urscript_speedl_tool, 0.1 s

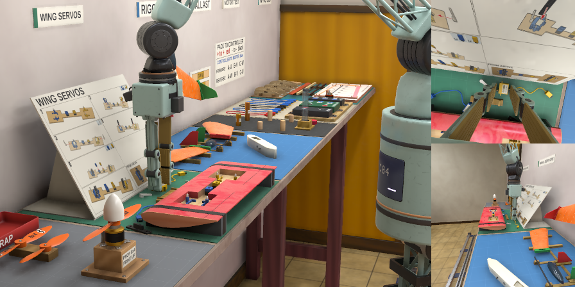R -137 472 1604, 0 100 0, 36 0 93, 42. Base. Camera 504, 0 23 97, 100 0 0

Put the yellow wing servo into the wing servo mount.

speedl(in_tool([0.000, 0.000, 0.000, 0.00, 0.00, 0.00]), a=5)
rq_move(215)
set_base([0.000, 0.000, 0.00])
